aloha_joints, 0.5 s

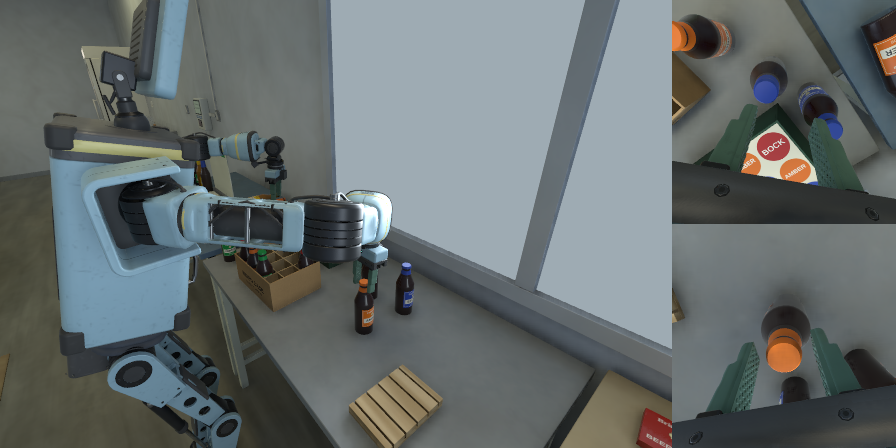R joints 106 55 -108 96 92 -78 40, 460 -341 924, -10 -1 -99, -1 100 -1, 47. L joints 100 44 -87 85 85 -94 -8, 528 298 996, -5 7 -100, 76 65 1, 47. Torso joints 487. Base. Camera -25 -883 1444, 54 73 -42, 80 -60 -3
[1.744, 0.769, -1.517, 1.487, 1.492, -1.649, -0.147, 0.43, 1.842, 0.968, -1.883, 1.684, 1.606, -1.356, 0.694, 0.42, 0.487, 0.000, 0.000, 0.000]

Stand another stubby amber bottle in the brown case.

[1.743, 0.769, -1.517, 1.487, 1.492, -1.648, -0.147, 0.43, 1.841, 0.969, -1.883, 1.689, 1.599, -1.352, 0.699, 0.00, 0.487, 0.000, 0.000, 0.000]
